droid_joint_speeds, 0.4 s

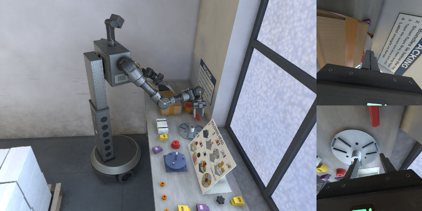R joints 31 30 2 73 12 -110 79, 533 -602 119, -11 -32 -94, 94 -34 0, 60. L joints 46 -4 -84 103 18 -84 -39, 487 -176 209, 71 -38 -59, 55 -22 81, 0. Torso joints 841. Base. Camera -540 -1591 1186, 46 68 -57, 85 -53 4

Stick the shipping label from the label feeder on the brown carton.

[0.00, 0.00, 0.00, 0.00, 0.00, 0.00, 0.00, 0.46, 0.16, -0.08, -0.25, 0.01, 0.08, -0.23, 0.21, 1.00, 0.000, 0.000, 0.000, 0.000]
